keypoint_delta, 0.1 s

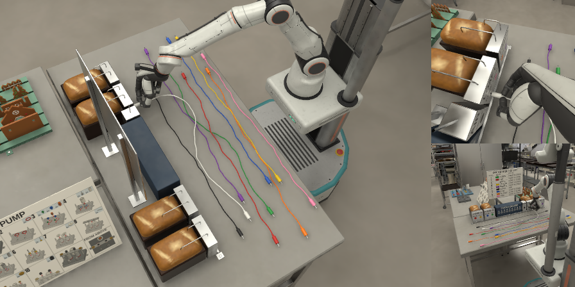R -242 1541 1077, -20 81 -55, -42 43 80, 0, tips 24 53 154, 26 77 156, 10 61 96, -14 58 86, -30 57 77. Base. Camera 1583, 3 86 51, 100 -4 0

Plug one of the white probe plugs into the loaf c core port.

R493499496500499499500499499t502508496i501492496m500501497r499501496l500501497 B500500500
